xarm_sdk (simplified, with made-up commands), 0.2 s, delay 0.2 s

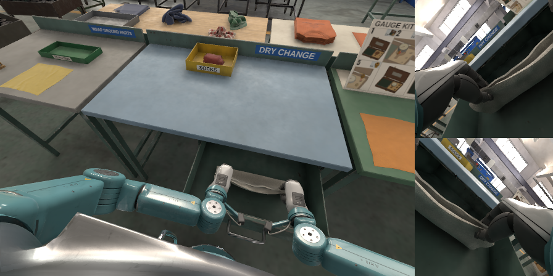R 413 -188 790, 45 0 -89, 89 0 45, 5, tips 15 31 126, 21 50 126, 5 52 126. L 413 24 789, 45 0 -89, -89 0 -45, 4, tips 15 -31 126, 22 -50 125, 4 -51 125. Base. Head 15 53. Camera 126 19 1395, 58 16 -80, 26 -97 0
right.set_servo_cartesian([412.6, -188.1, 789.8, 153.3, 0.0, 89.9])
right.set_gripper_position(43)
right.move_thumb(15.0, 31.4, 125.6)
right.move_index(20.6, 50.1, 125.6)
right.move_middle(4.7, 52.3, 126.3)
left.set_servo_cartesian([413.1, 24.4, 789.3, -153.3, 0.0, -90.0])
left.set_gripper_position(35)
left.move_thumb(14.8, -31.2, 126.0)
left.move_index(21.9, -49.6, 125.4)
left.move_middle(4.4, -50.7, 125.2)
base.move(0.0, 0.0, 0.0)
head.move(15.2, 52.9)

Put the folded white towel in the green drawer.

right.set_servo_cartesian([384.3, -188.4, 772.5, 165.8, -0.1, 89.9])
right.set_gripper_position(0)
right.move_thumb(16.6, 47.4, 120.7)
right.move_index(19.8, 40.7, 122.1)
right.move_middle(4.3, 47.5, 123.8)
left.set_servo_cartesian([384.4, 25.2, 772.2, -165.8, 0.0, -90.0])
left.set_gripper_position(0)
left.move_thumb(15.9, -49.4, 120.8)
left.move_index(20.5, -41.7, 122.1)
left.move_middle(4.7, -48.2, 124.0)
base.move(0.1, -0.1, 0.0)
head.move(15.0, 52.9)
